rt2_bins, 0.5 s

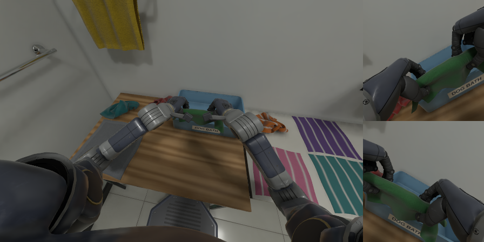R 507 -55 188, 32 26 -91, 93 7 35, 18, tips 13 17 125, 26 54 127, 6 46 124, -10 43 56, -22 42 51. L 498 66 183, 32 -26 -91, -93 8 -35, 13, tips 16 -32 123, 23 -62 125, 6 -59 124, -10 -43 56, -22 -42 51. Base. Head 10 52. Camera 107 13 618, 61 11 -79, 17 -98 0

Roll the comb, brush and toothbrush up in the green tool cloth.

0 128 128 128 128 128 128 246 128 128 128 128 128 128 128 128 128 128 128 128 128 128 128 128 128 128 128 128 128 254 128 128 128 128 128 128 128 128 128 128 128 128 128 128 128 128 128 128 128 128
